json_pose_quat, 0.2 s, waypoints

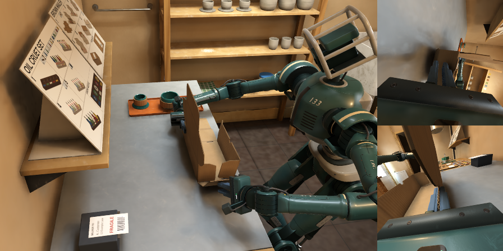R 574 -119 927, -1 100 0, 100 1 0, 3. L 517 270 952, 36 -80 -47, 2 -50 87, 11. Base. Camera 779 1032 1728, -15 -82 -55, -99 16 3
{"right": {"position": [0.574, -0.119, 0.927], "rotation": [0.503, -0.499, -0.501, -0.497], "gripper": 0.003}, "left": {"position": [0.517, 0.270, 0.952], "rotation": [0.491, 0.851, 0.100, 0.157], "gripper": 0.011}, "base": [0.000, 0.000, 0.000]}

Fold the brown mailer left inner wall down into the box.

{"right": {"position": [0.575, -0.118, 0.926], "rotation": [0.498, -0.500, -0.501, -0.500], "gripper": 0.000}, "left": {"position": [0.497, 0.230, 0.952], "rotation": [0.493, 0.850, 0.100, 0.156], "gripper": 0.022}}
